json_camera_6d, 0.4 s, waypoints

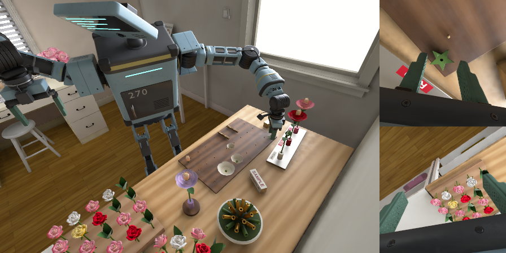R -498 -33 662, 9 77 63, 93 -30 23, 110. L 454 44 1064, 9 77 63, 14 -63 76, 45. Base. Camera 780, -9 -77 -63
{"right": {"position": [-0.498, -0.033, 0.662], "rotation": [-0.366, -0.566, 0.739, 0.927, -0.297, 0.232], "gripper": 0.110}, "left": {"position": [0.454, 0.044, 1.064], "rotation": [-0.986, -0.023, 0.168, 0.144, -0.634, 0.759], "gripper": 0.045}, "base": [0.000, 0.000, 0.000]}

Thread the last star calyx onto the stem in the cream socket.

{"right": {"position": [-0.498, -0.034, 0.662], "rotation": [-0.365, -0.564, 0.740, 0.927, -0.296, 0.232], "gripper": 0.110}, "left": {"position": [0.455, 0.051, 1.071], "rotation": [-0.986, -0.021, 0.168, 0.143, -0.634, 0.760], "gripper": 0.045}, "base": [0.000, 0.000, -0.001]}
